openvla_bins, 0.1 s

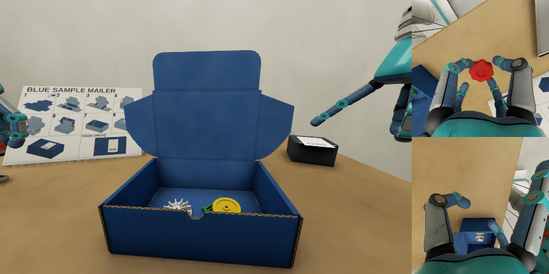R 272 1 193, 0 97 24, -76 15 -63, 46, tips 0 -30 111, 97 0 108, 0 29 111, -97 0 108. L -363 10 219, -1 97 25, -96 6 -26, 65, tips 0 36 123, 26 0 126, 0 -42 123, -28 0 127. Base. Head 0 14. Camera 206, 0 -97 -25

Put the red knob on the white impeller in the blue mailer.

128 128 128 128 128 128 93 128 128 128 128 128 128 128 128 128 128 128 128 146 128 128 128 121 127 133 128 128 128 128 128 128 128 128 128 128 128 128 128 128 128 128 128
